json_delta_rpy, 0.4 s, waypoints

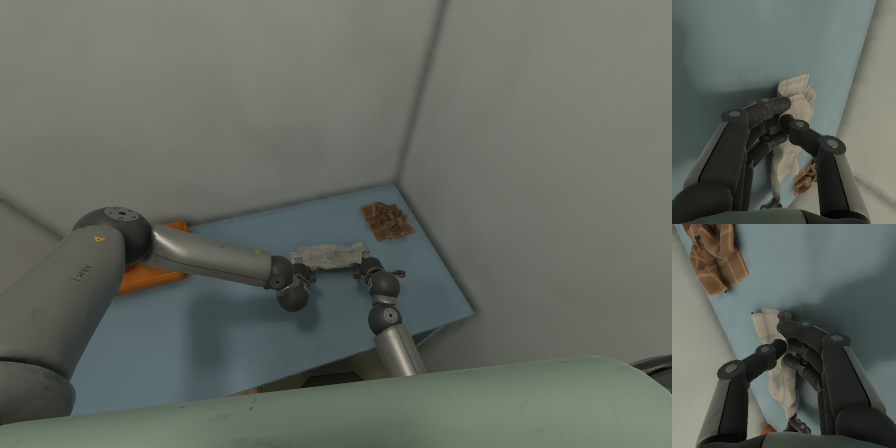R 505 -140 853, 66 2 -75, -75 2 -66, 0, tips 0 -6 142, 23 5 144, 0 11 146, -23 5 144. L 507 73 851, 66 0 -75, 75 0 66, 0, tips 0 4 143, 23 -2 144, 0 -12 148, -23 -1 144. Base. Head -6 53. Camera 128 -7 1589, 60 -6 -80, -10 -100 0

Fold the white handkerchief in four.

{"right": {"position": {"x": -27.4, "y": -1.3, "z": -16.2}, "rotation": {"roll": -0.1, "pitch": -0.4, "yaw": 0.0}, "thumb": {"thumb_x": 0.0, "thumb_y": 4.5, "thumb_z": -2.1}, "index": {"index_x": 0.0, "index_y": 0.7, "index_z": 0.0}, "middle": {"middle_x": 0.0, "middle_y": -6.1, "middle_z": -2.4}, "ring": {"ring_x": 0.0, "ring_y": 0.4, "ring_z": -0.1}}, "left": {"position": {"x": -27.5, "y": -2.0, "z": -15.1}, "rotation": {"roll": -0.1, "pitch": -0.2, "yaw": -0.5}, "thumb": {"thumb_x": 0.0, "thumb_y": -7.3, "thumb_z": -3.3}, "index": {"index_x": 0.0, "index_y": 0.0, "index_z": -0.1}, "middle": {"middle_x": 0.0, "middle_y": 11.2, "middle_z": -4.1}, "ring": {"ring_x": 0.0, "ring_y": 0.2, "ring_z": 0.0}}, "base": {"forward": 0.1, "left": 0.0, "turn_left": 0.0}}
